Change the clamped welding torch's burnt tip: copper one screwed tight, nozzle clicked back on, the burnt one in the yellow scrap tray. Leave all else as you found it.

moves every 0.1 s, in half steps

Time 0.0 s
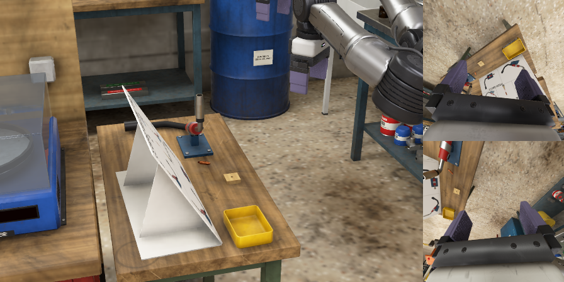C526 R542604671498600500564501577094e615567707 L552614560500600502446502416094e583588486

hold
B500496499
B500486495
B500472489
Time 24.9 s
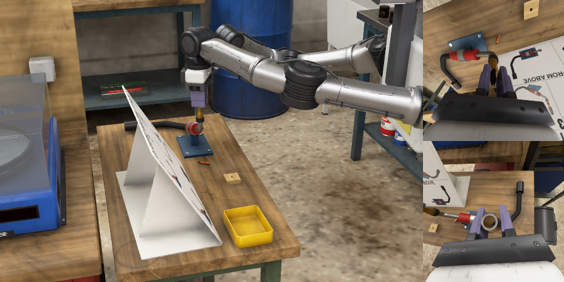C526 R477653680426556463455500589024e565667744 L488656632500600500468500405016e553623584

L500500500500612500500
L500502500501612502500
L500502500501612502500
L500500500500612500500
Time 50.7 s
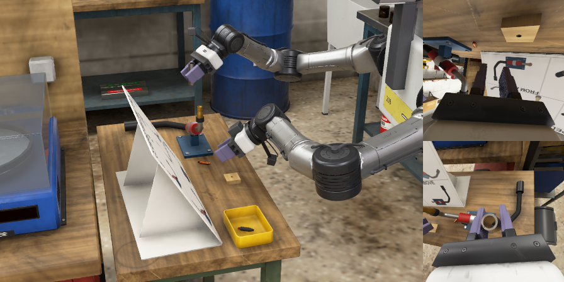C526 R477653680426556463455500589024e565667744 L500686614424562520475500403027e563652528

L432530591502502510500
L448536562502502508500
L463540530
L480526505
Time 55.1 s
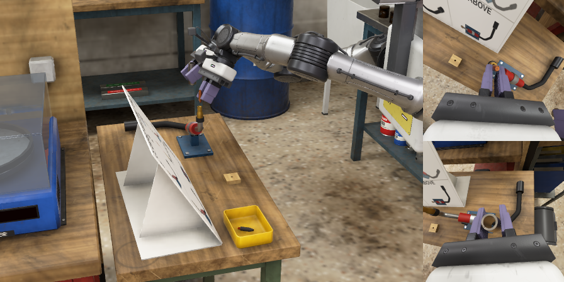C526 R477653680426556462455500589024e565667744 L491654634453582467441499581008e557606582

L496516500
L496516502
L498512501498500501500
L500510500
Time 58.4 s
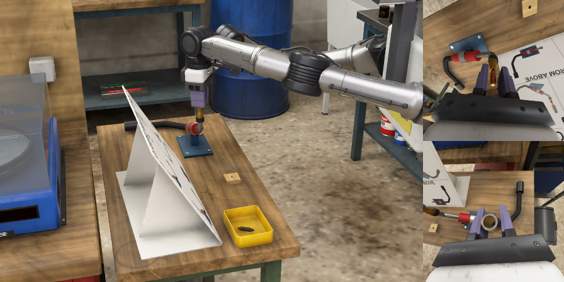C526 R477653680426556462455500589024e564667744 L488656632500600500482500402021e554616584

L500500500500390500500
L499500498498390501500
L500500500500390500500e504488503
L501498502500390500500
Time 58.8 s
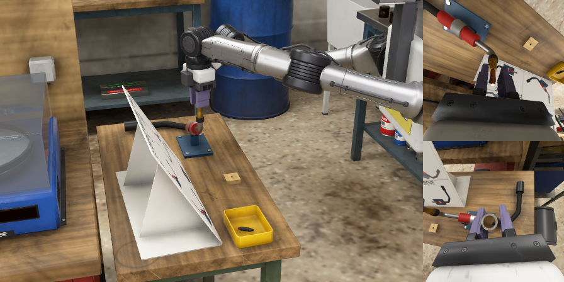C526 R477653680426556463455500589024e564668744 L488656632500600500560500420021e554614585

L500498500500390500500
L500500500500390500500
L499500498500390500500
L500500500500392500500
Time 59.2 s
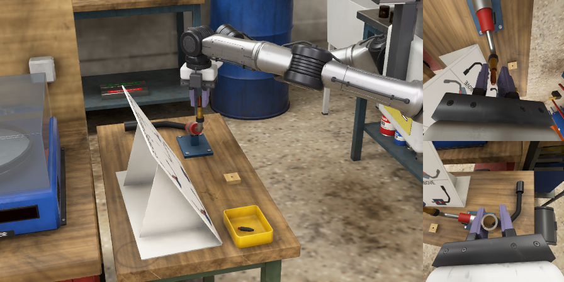C526 R477653680426556462455500589024e564668744 L488656632500600500599500489021e555613585

L500500500500392500500
L500500500500416500500
L500500500500458500500
L500500500500488500500
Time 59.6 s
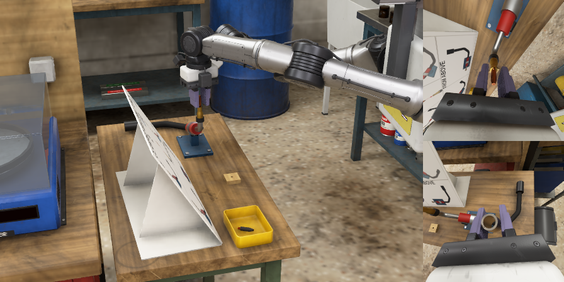C526 R477653680426556462455500589024e564668744 L488656632500600500589500546021e555612586

hold
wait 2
L498502501500500500496
L499502503500500500479
hold
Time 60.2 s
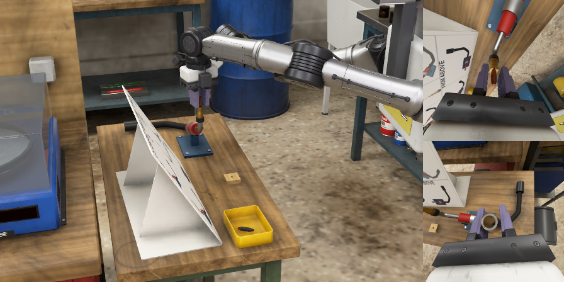C526 R477653680426556462455500589024e564668744 L488656632500600500588500547021e555612586

hold
hold
hold
hold
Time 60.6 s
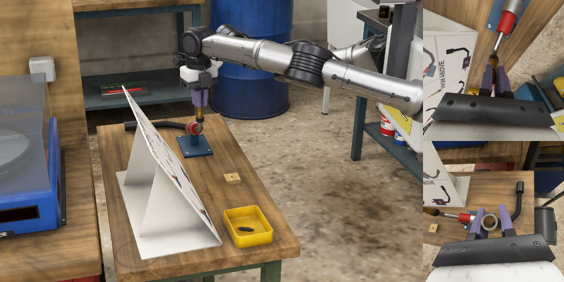C526 R477653680426556462455500589024e564668744 L488656632500600500588500547009e555612586

L500500500500508500500
L500502500500546500500
L500502500500586500500
L500502500500606500500
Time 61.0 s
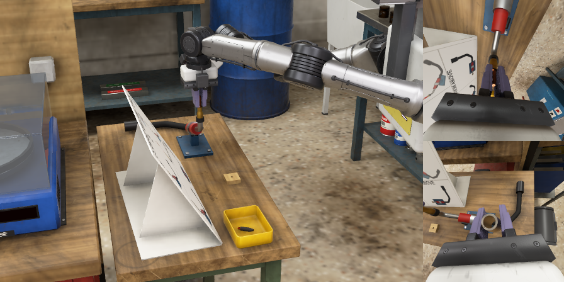C526 R477653680426556462455500589024e564668744 L488656632500600500599500516009e555613586

L500502500500610500500
L500502500500612500500
L500502500500610500500
L500502500500610500500
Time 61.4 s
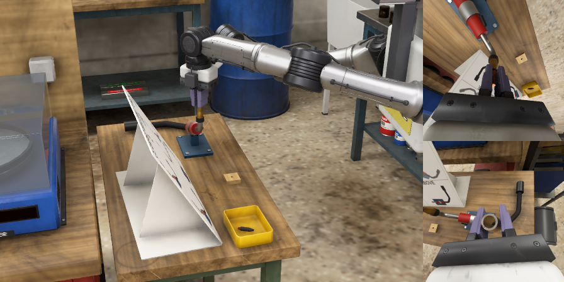C526 R477653680426556463455500589024e564668744 L488656632500600500579500438009e555614585

L500502500500610500500
L500502500500612500500
L500502500500612500500
L500502500500612500500
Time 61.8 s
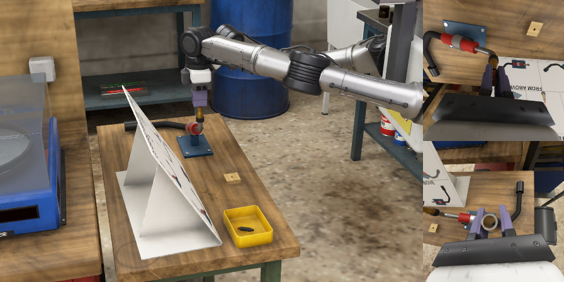C526 R477653680426556463455500589024e564668744 L488656632500600500508500400009e554616585

L500502500500610500500
L500502500500610500500
L500502500500610500500
L500502500500612500500
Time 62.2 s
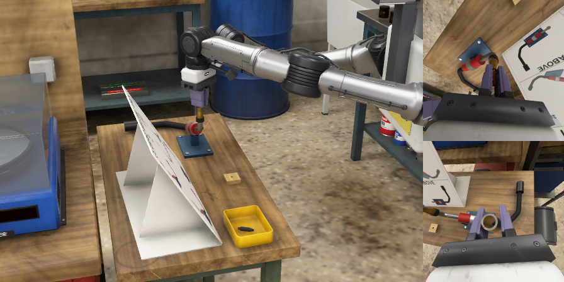C526 R477653680426556463455500589024e564668744 L488656632500600500433500426009e554617584

L500502500500612500500
L500502500500610500500
L500502500500610500500
L500502500500610500500
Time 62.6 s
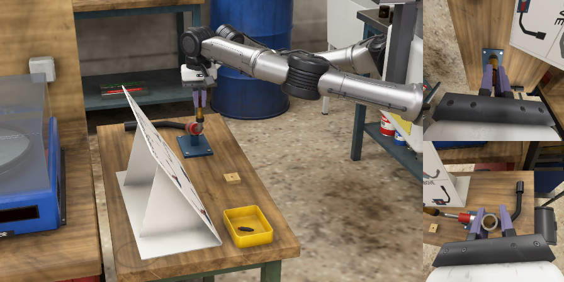C526 R477653680426556463455500589024e564668744 L488656632500600500400500500009e553618584

L500502500500610500500e500498500
L500502500500610500500
L500502500500612500500
L500502500500612500500
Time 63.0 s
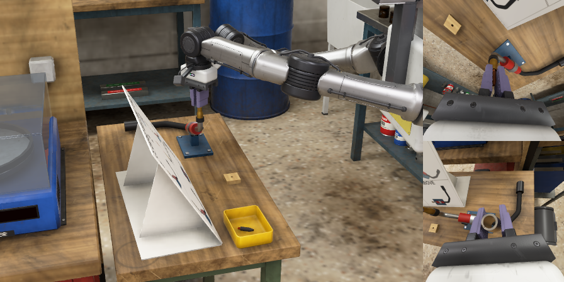C526 R477653680426556462455500589024e564667744 L488656632500600500432500573009e553618584

L500502500500610500500
L500502500500610500500
L500502500500604500510
L500502500500564500507
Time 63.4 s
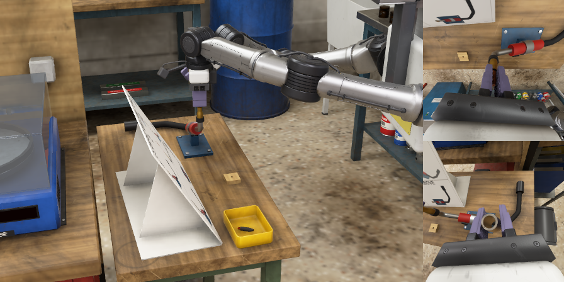C526 R477653680426556462455500589024e564667744 L488656632500600500505500600009e553619584

L500502500500524500500
hold
hold
hold
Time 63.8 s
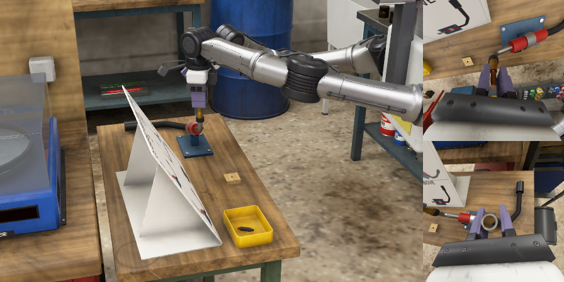C526 R477653680426556463455500589024e564667744 L488657632500600500516500599016e553620584

hold
hold
L500500500500456500500
L500500500500410500500
L500500500500394500500
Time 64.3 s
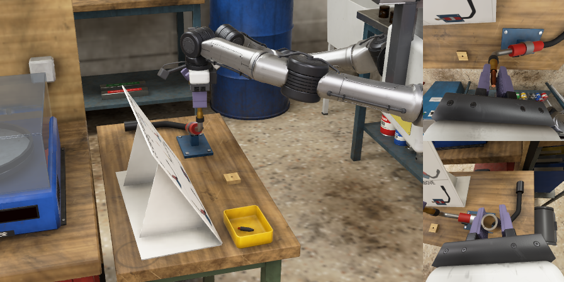C526 R477653680426556463455500589024e564667744 L488657632500600500484500599016e553619584

L500500500500392500500
L500500500500392500500
L500498500500392500500
L498498501500392500500
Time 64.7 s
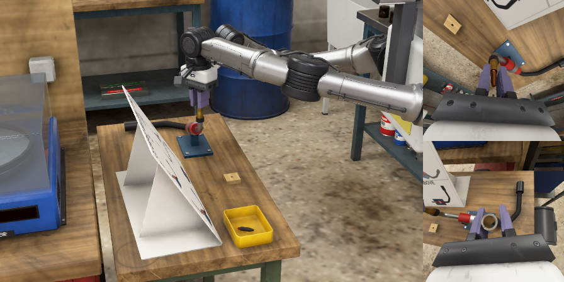C526 R477653680426556462455500589024e564667744 L488656632500600500418500557016e553619584

L498500501500392500500
L500500500500392500500
L500500500500392500500
L500500500500392500500e503488501
